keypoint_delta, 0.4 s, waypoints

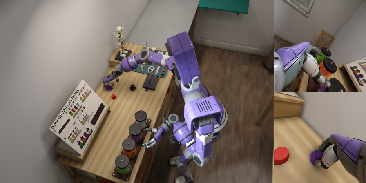R -327 1529 1334, 0 100 0, -100 0 9, 24, tips 15 26 124, 24 66 125, 6 65 125, -10 40 63. L -29 1388 763, -93 37 6, 6 0 100, 96, tips 15 9 124, 21 -103 125, 4 -103 125, -12 -104 121. Base. Camera 1552, -4 77 64, 100 6 0

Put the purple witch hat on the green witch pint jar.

R512463475484500503514500498t500511498i500493498m500493498r500501495 Lt500500500 B500500500
